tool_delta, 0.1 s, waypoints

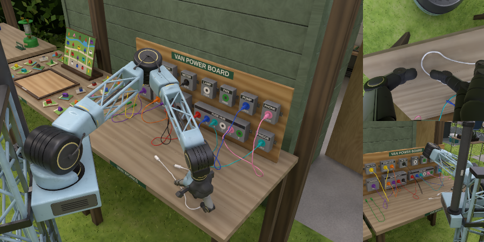R 79 948 871, 5 98 20, -55 -14 83, 28, tips 0 -27 158, 30 122 159, 0 25 160, -30 123 158. Base. Camera 985, 0 54 84, 100 -1 0

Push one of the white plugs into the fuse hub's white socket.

R494505464500500500499t500500500i500502498m500500500r500500500 B500500500
